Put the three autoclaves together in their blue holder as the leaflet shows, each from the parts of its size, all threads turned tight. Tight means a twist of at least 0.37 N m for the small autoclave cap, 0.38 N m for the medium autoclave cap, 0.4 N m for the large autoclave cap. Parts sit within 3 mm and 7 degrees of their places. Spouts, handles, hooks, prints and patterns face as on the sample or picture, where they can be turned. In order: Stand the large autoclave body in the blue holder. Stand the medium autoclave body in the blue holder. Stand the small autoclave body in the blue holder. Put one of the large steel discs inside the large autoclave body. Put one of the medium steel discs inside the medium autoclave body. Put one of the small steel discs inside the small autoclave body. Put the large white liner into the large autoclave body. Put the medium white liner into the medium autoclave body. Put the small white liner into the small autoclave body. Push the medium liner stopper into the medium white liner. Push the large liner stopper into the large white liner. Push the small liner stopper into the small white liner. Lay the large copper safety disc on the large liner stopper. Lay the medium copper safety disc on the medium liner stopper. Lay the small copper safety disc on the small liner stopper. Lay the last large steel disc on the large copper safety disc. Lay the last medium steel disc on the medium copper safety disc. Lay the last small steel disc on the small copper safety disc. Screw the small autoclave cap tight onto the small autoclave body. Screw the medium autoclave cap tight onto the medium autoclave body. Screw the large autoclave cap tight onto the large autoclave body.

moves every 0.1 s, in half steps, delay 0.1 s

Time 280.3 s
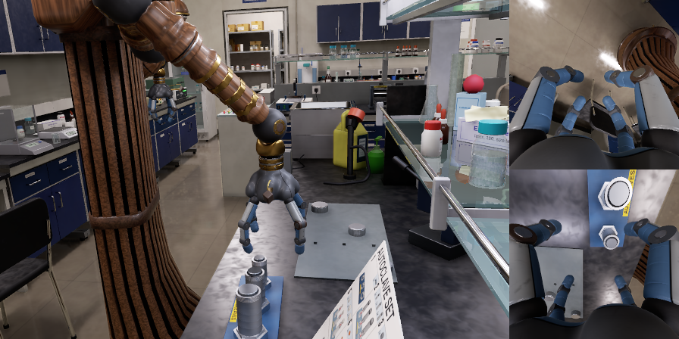C516 R508615497501600500437501578144t500415679i579500679m500579679r423500679e441474463 L378581789500600500592500461059t500540679i539500678m500461678r461500678e323551711

R551502512500488500500t500509500i489500500m500489500r512500500e549506509
R547504510499488498500t500509500i489500500m500488500r512500500
R551510512499488498500t500509500i488500500m500488500r512500500e536530505
R558514511500488500500t500510500i488500500m500488500r512500500e528554501
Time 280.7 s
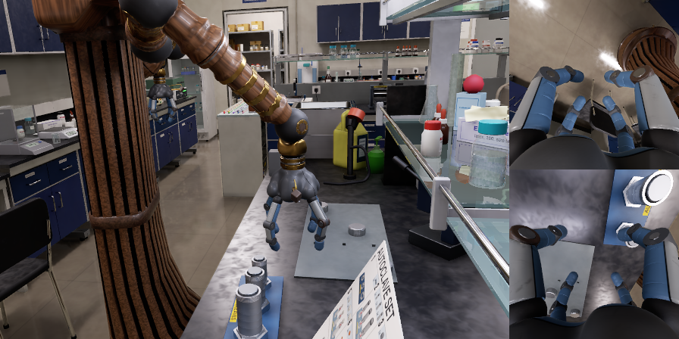C516 R520616499501600500430501571119t500426679i566500679m500565679r438500679e451478464 L378582789500600500592500461059t500540679i539500678m500461678r461500678e323551711

R565520514500488500500t500511500i487500500m500487500r512500500e539556506
R567520513499488498500t500512500i487500500m500487500r512500500e552538513
R568520514499488498500t500512500i487500500m500487500r512500500e555530517
R568520514499488498500t500513500i487500500m500488500r511500500
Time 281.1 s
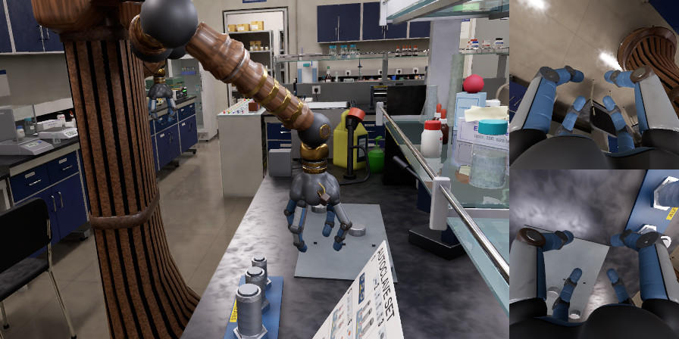C516 R534621501500600500423500564089t500440679i550500679m500549679r452500679e461488467 L378581789500600500592500461059t500540679i539500678m500461678r461500678e323551711

R568520514499486498500t500513500i494500500m500494500r506500500
R565520514499486498500t500513499i494500499m500495499r504500499
R565520514499488498500t500503498i494500498m500494498r505500498
R567520513499488498500t500507497i484500495m500485495r514500495e557528530
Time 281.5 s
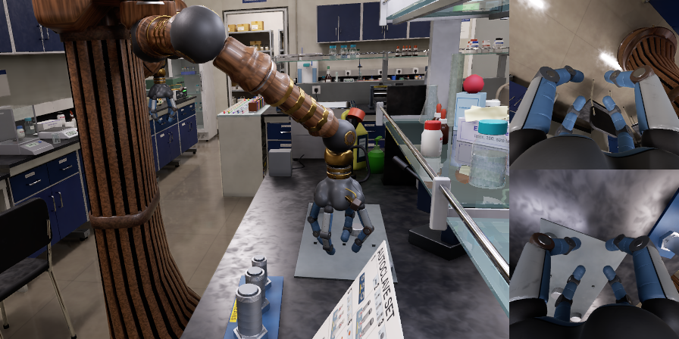C516 R552626504500600500417500555062t500457678i539500679m500539679r462500678e473496472 L378581789500600500592500461059t500540679i539500678m500461678r461500678e323551711

R567520513499488498500t500504500i499500500m500500501r500500501e557526533
R565520514499488498500t500501502m500504502e548530531
R562518513499488498500t500501501e547530533
R557518513499488498500t500501500i503500501e544532532
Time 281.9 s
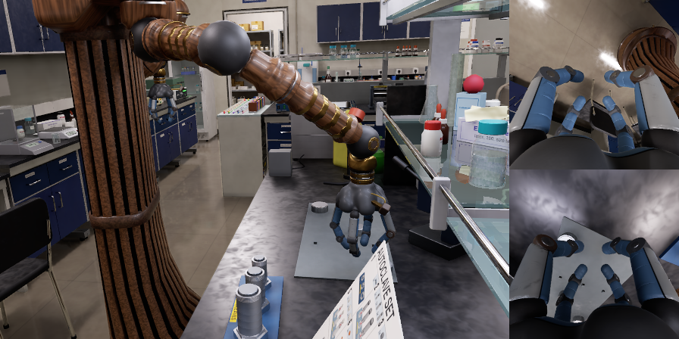C516 R565631507500600500412500548058t500459679i537500678m500537679r463500679e485503479 L378582789500600500592500461059t500540679i539500678m500461678r461500678e323551711

R550514510499488498500t500502500e537526530
R540514507499488498500r499500500e529522526
R530512507499490498500e524518522
R522512506499494498500e515514516
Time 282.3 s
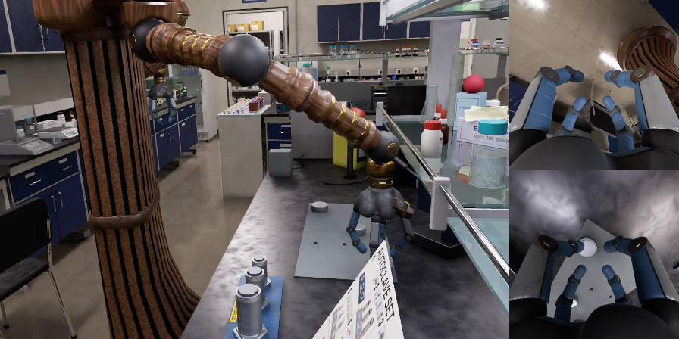C516 R576635509500600500408500540057t500461679i538500679m500538679r462500679e492508486 L378581789500600500592500461059t500540679i539500678m500461678r461500678e323551711

R510510503e510512510
R503508500e504508505
hold
hold
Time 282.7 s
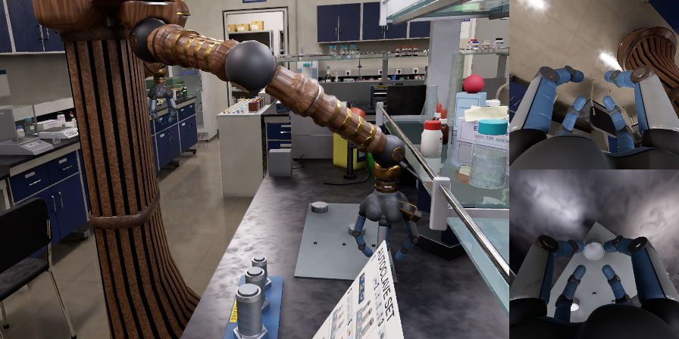C516 R578637509500600500408500538057t500461679i538500679m500538679r461500679e493510487 L378582789500600500592500461059t500540679i539500678m500461678r461500678e323551711

R498498501
hold
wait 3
R496496501
hold
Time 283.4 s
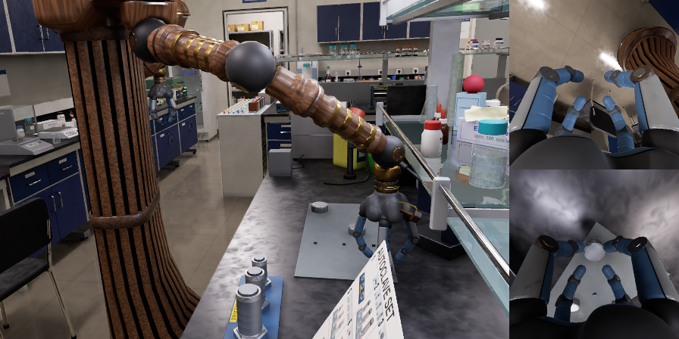C516 R578637509501600500408501538057t500461679i538500679m500538679r461500679e493510487 L378581789500600500592500461059t500540679i539500678m500461678r461500678e323551711

hold
hold
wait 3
R497508500
R499520498
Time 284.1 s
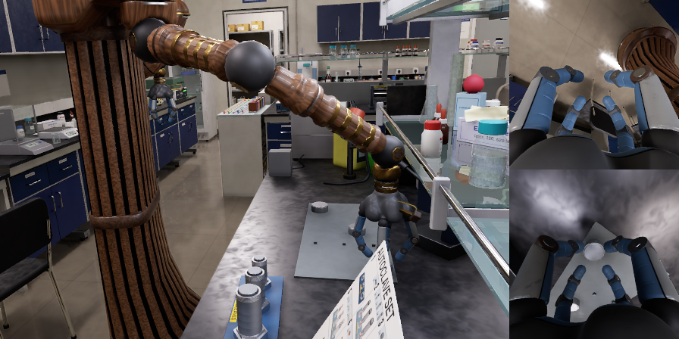C516 R578638509501600500408501538057t500461679i538500679m500538679r461500679e493510487 L378582789500600500592500461059t500540679i539500678m500461678r461500678e323551711

R500528500
R498530501
R498522501
R497512500
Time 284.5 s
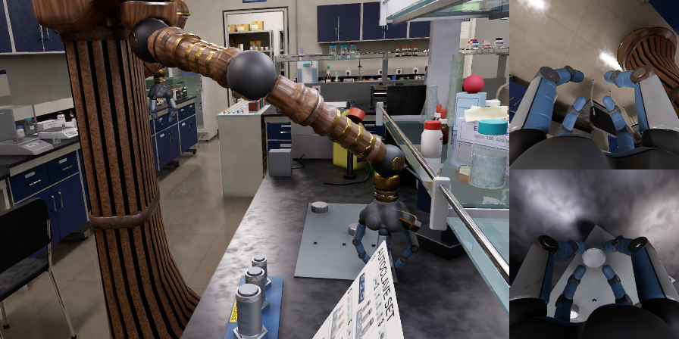C516 R578644509500600500408500538057t500461679i538500679m500538679r461500679e494515489 L378581789500600500592500461059t500540679i539500678m500461678r461500678e323551711

R498504501
hold
hold
R497498500
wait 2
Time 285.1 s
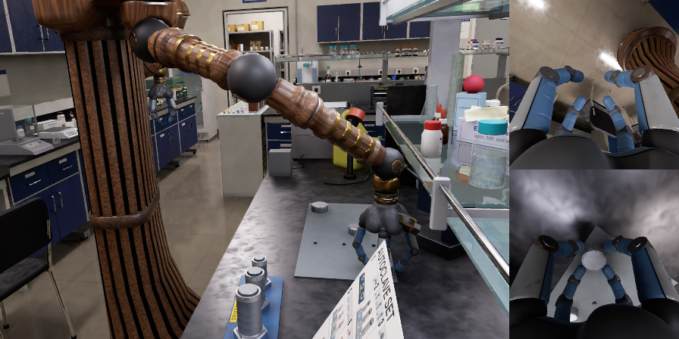C516 R578645509501600500408501538057t500461679i538500679m500538679r461500679e494516489 L378582789500600500592500461059t500540679i539500678m500461678r461500678e323551711

hold
R498498501502498499500t500505500i495500500m500495500r506500500
hold
R498498501500498500500t500505500i495500500m500494500r506500500e504494502
Rt500505500i495500500m500494500r506500500
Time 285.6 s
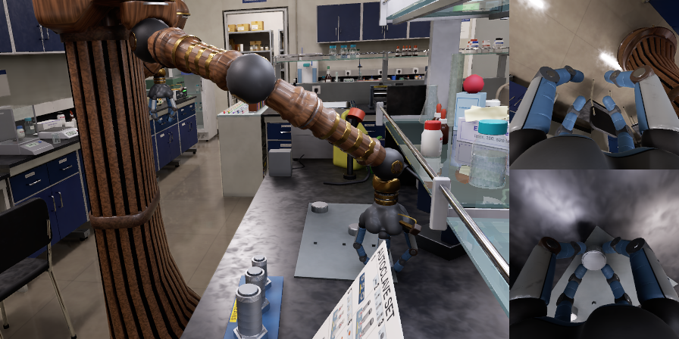C516 R578645509501600500407501537047t500466679i534500679m500534679r467500679e494516489 L378582789500600500592500461059t500540679i539500678m500461678r461500678e323551711

R498496501499498498500t500505500i495500500m500494500r506500500
R498498501499496498500t500502500i495500500m500499499r501500499
Rt500506497i491500496m500490495r510500495
R498498501500498500500t500517491i476500487m500474486r526500486
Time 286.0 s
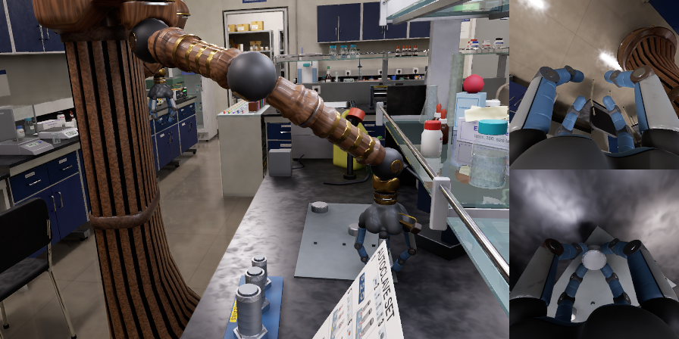C516 R578645509501600500406501535043t500469679i531500679m500532679r468500679e494515489 L378582789500600500592500461059t500540679i539500678m500461678r461500678e323551711

R498494501t500526484i463500476m500461476r540500475
R497490500t500528483i461500473m500458473r542500472
R490480500500496500500i461500474m500459473r541500473
R479472498500492500500
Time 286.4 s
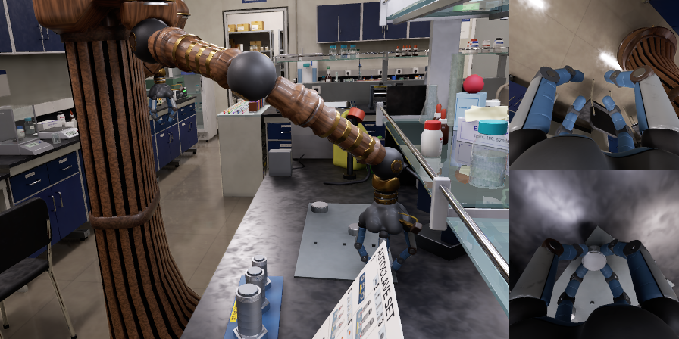C516 R578643509501600500406501533039t500471678i529501678m500530678r470500678e493514488 L378581789500600500592500461059t500540679i539500678m500461678r461500678e323551711

R454464492500486500500
R426462488501482502500i462499475e451454454
R408462484501482502500e440448450
R401464484501482502500e430450450
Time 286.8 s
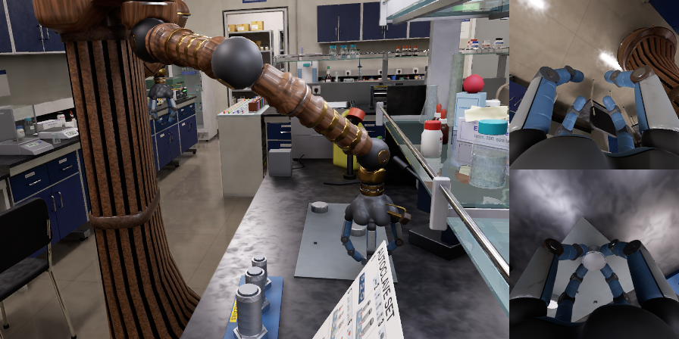C516 R561635506501600500402501520039t500471678i529500678m500530678r470500678e483504478 L378582789500600500592500461059t500540679i539500678m500461678r461500678e323551711

R398464484501482502500e428452454
R398464484501482502500e430452460
R399464485501480502500e428452464
R398464484501480502500e427452469
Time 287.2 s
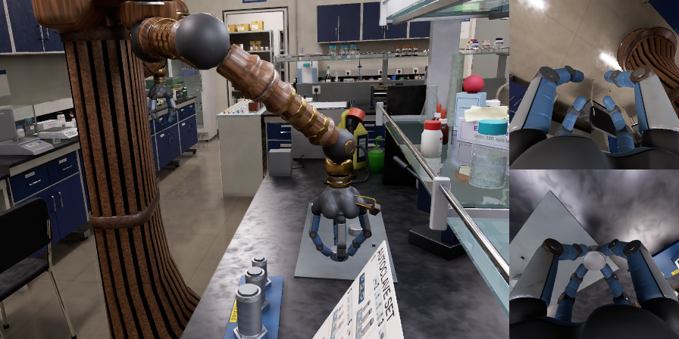C516 R541628502501600500400501507039t500471678i529500678m500530678r470500678e466493469 L378581789500600500592500461059t500540679i539500678m500461678r461500678e323551711

R397464482500482503500
R398464484500482503500
R401466484501482502500
R401466484501482502500e419448485
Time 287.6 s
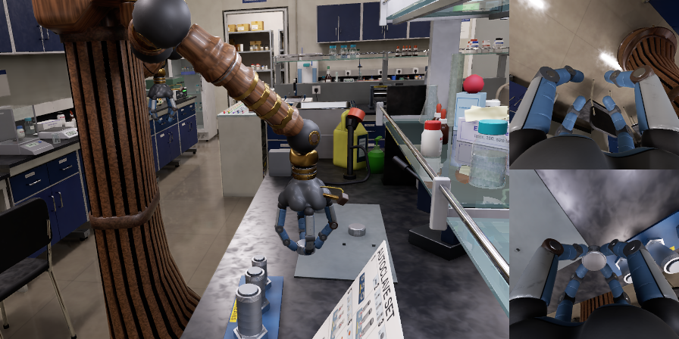C516 R519621498501600500400501493039t500471678i529500678m500530678r470500678e448483463 L378581789500600500592500461059t500540679i539500678m500461678r461500678e323551711

R402470483500482503500e430450493
R409476485500482503500e435456496
R423484490501486502500e442466499
R441488491501490502500
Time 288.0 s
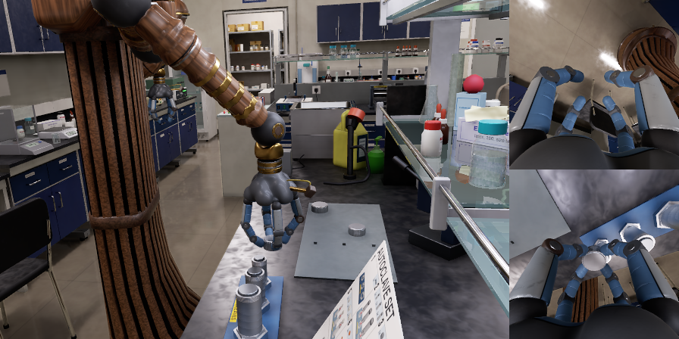C516 R499616495501600500402501480039t500471678i529500678m500530678r470500678e433473462 L377581789500600500592500461059t500540679i539500678m500461678r461500678e323551711

R462498496
R482506499
R493506500500500500500
hold
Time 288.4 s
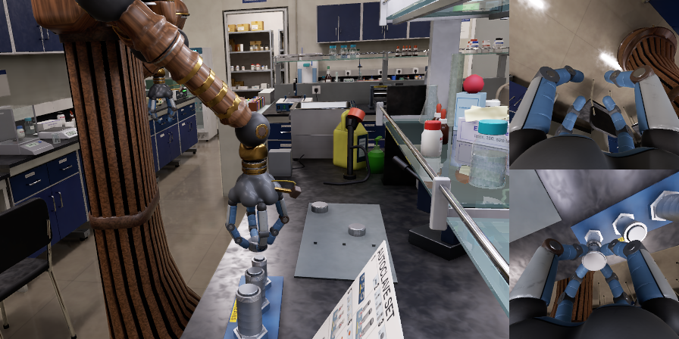C516 R493617494500600500403500478039t500471678i529500678m500530678r470500678e428472462 L378581789500600500592500461059t500540679i539500678m500461678r461500678e323551711

hold
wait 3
R502498503
hold
R502498503
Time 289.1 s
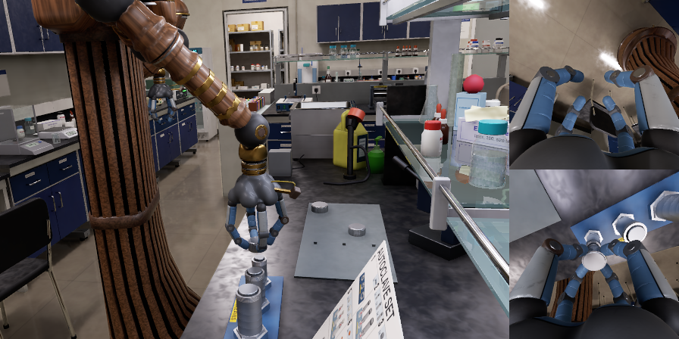C516 R494617494500600500403500478039t500471678i529500678m500530678r470500678e428472462 L378581789500600500592500461059t500540679i539500678m500461678r461500678e323551711

hold
hold
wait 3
R501506502
R501514502
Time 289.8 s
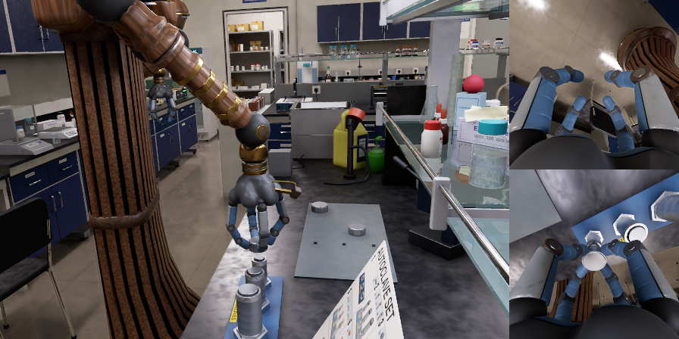C516 R494617494500600500403500478039t500471678i529500678m500530678r470500678e429473462 L378581789500600500592500461059t500540679i539500678m500461678r461500678e323551711

R501520502
R500522500
R500518500
R501512502
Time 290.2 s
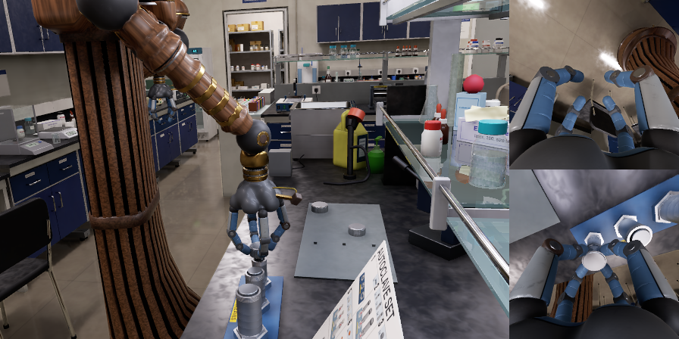C516 R494622494500600500403500478039t500471678i529500678m500530678r470500678e430477461 L378581789500600500592500461059t500540679i539500678m500461678r461500678e323551711

R500508503
R500508503
R500508503
R500508503
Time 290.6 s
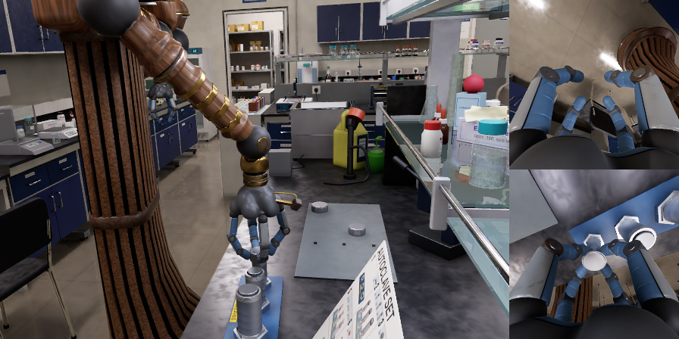C516 R494624494500600500403500478039t500471678i529500678m500530678r470500678e430479461 L378581789500600500592500461059t500540679i539500678m500461678r461500678e323551711

hold
hold
R501502502500516500500
R501502502500536500500
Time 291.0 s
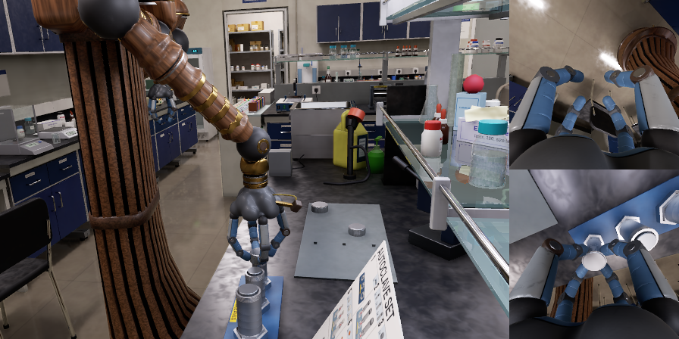C516 R494625494500600500401500486039t500471678i529500678m500530678r470501678e429480461 L378582789500600500592500461059t500540679i539500678m500461678r461500678e323551711

R500502500500566500500
R500502500500590500500
R500502503498600501500
R500504503498602501500
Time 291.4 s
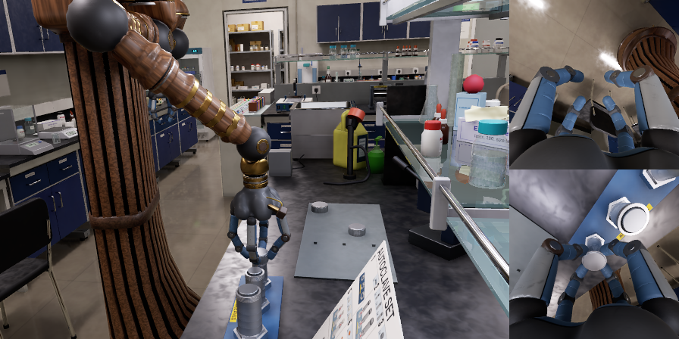C516 R494625494500600500414500551039t500471678i529500678m500530678r470501678e422488460 L377582789500600500592500461059t500540679i539500678m500461678r461500678e323551711

R501504502500604500500t500526485i461500475m498459474r541500474
R500502500500604500500
R501502502500602500500
R501502502500602500500e468550507
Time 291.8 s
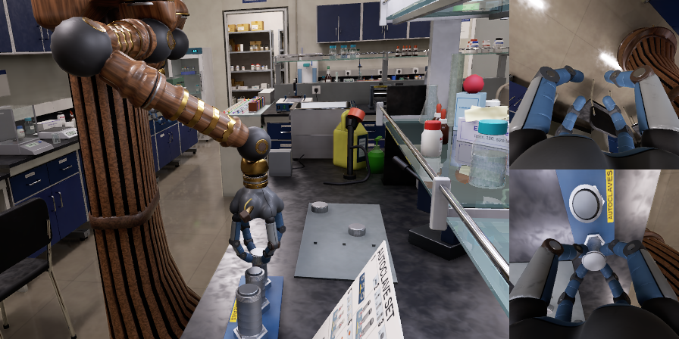C516 R494625494500600500466500594039t500471678i529501678m500530678r470501678e413499461 L377582789500600500592500461059t500540679i539500678m500461678r461500678e323551711

R501502502500604500500
R501502502500602500500
R501502502500600500500
R503502500500598500500e484534509
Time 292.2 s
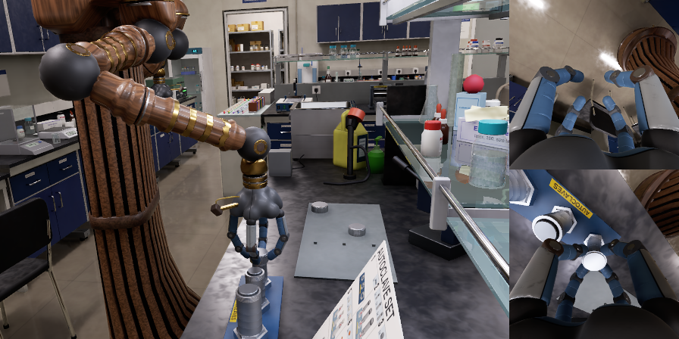C516 R494625494500600500550500587039t500471678i529500678m500530678r470500678e405511463 L377582789500600500592500461059t500540679i539500678m500461678r461500678e323551711

R503502500500594500500e500510503
R503502500500592500500e503502500
R503502500500594500500e503502500
R503502500500594500500e503502500
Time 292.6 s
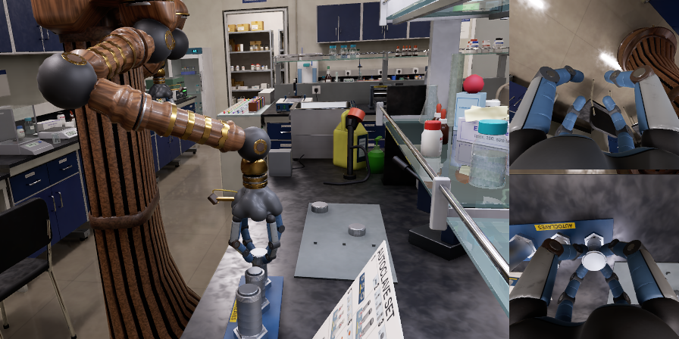C516 R494625494500600500591500541039t500471678i529500678m500530678r470500678e405512463 L377582789500600500592500461059t500540679i539500678m500461678r461500678e323551711

R503502500500592500500e503502500
R503502500500592500500e500502500
R502502499500594500500e500500500
R502502499500594500500e500500500
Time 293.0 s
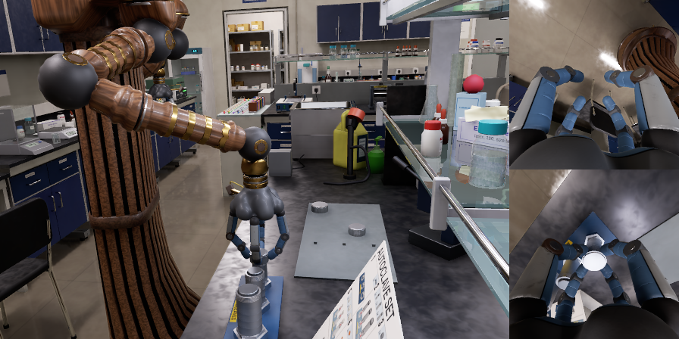C516 R494625494500600500596500471039t500471678i529500678m500530678r470500678e405512463 L377582789500600500592500461059t500540679i539500678m500461678r461500678e323551711

R502502499500592500500e500500500
R502502499500592500500e500500500
R502502499500594500500e498504501
R502502499500594500500e498504501
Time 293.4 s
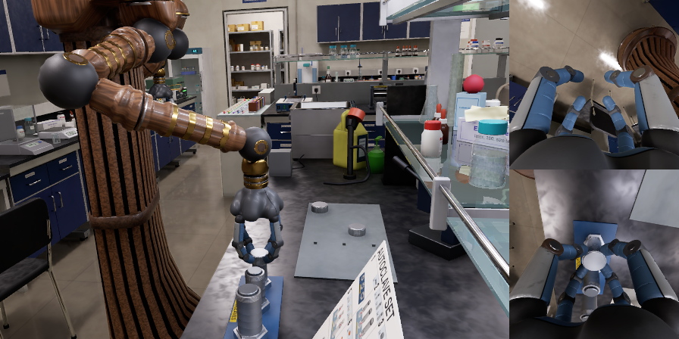C516 R494625494500600500553500415039t500471678i529500678m500530678r470500678e405512463 L377582789500600500592500461059t500540679i539500678m500461678r461500678e323551711

R502502499499592498500i461501474e500498500
R502502499499592498500e500498500
R500502500500592500500e500500500
R500502500500594500500e501504502
